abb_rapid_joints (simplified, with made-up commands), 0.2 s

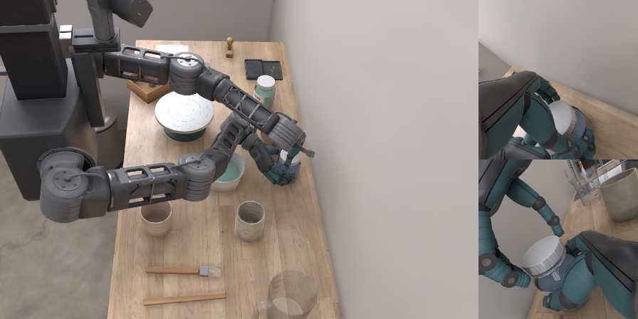R joints 74 -10 -106 53 -156 105 12, 665 -7 46, 89 -15 -44, -17 -99 -1, 65, tips 15 9 124, 22 87 125, 5 89 125, -12 91 122. L joints 85 -9 -87 44 48 -100 104, 663 -14 107, -1 1 -100, -58 -82 0, 73, tips 15 -3 124, 21 -90 126, 4 -91 125, -13 -91 121. Torso joints 373. Base. Camera 252 -934 1249, 16 62 -77, 98 -17 7
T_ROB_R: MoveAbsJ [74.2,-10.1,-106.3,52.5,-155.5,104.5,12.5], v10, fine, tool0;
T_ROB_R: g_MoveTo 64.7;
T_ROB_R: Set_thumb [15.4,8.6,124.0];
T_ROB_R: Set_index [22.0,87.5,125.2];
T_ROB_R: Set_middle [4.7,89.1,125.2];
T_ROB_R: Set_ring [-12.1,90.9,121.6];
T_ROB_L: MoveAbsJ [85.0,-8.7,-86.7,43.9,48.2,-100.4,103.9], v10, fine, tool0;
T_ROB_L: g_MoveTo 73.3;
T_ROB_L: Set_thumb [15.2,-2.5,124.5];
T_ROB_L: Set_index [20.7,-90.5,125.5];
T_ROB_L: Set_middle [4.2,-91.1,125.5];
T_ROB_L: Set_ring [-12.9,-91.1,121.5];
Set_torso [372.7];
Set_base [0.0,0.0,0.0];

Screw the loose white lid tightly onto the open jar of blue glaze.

T_ROB_R: MoveAbsJ [74.1,-9.8,-106.3,52.9,-155.5,104.5,12.7], v10, fine, tool0;
T_ROB_R: g_MoveTo 49.8;
T_ROB_R: Set_thumb [17.6,55.4,111.0];
T_ROB_R: Set_index [21.0,59.6,121.2];
T_ROB_R: Set_middle [4.3,72.7,122.9];
T_ROB_R: Set_ring [-12.6,83.3,121.7];
T_ROB_L: MoveAbsJ [84.9,-8.7,-86.8,44.2,48.2,-100.3,103.8], v10, fine, tool0;
T_ROB_L: g_MoveTo 67.0;
T_ROB_L: Set_thumb [15.2,-9.0,124.5];
T_ROB_L: Set_index [20.7,-84.9,125.6];
T_ROB_L: Set_middle [4.2,-84.6,125.5];
T_ROB_L: Set_ring [-12.9,-84.6,121.5];
